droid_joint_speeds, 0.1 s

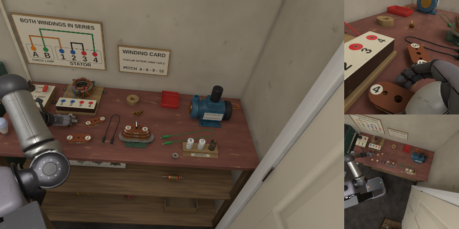R joints 121 -2 -2 99 102 51 27, 508 -308 19, 54 -36 -76, -56 -83 -1, 52, tips 13 7 104, 20 72 105, 5 72 105, -8 34 56. Torso joints 766. Base. Camera -387 -175 921, 53 -47 -71, -58 -81 12

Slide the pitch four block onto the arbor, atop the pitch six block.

[0.00, 0.00, 0.00, 0.00, 0.00, 0.00, 0.00, 0.35, 0.000, 0.000, 0.000, 0.000, 0.000, 0.000, 0.000, 0.000, 0.000, 0.000, 0.000, 0.000, 0.000, 0.000, 0.000, 0.00]
